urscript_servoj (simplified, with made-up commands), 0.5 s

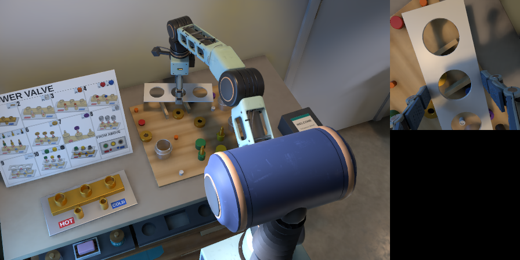R joints 7 54 15 54 -13 73 -64, 684 0 103, 1 0 -100, 94 -34 1, 89. Torso joints 348. Base. Camera -262 390 1193, 55 -27 -79, -39 -92 5
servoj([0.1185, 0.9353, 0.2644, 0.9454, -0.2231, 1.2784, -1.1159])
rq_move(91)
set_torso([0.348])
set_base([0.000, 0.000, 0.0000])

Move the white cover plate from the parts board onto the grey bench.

servoj([0.2607, 0.8702, 0.1932, 0.9800, -0.1517, 1.3025, -0.9461])
rq_move(107)
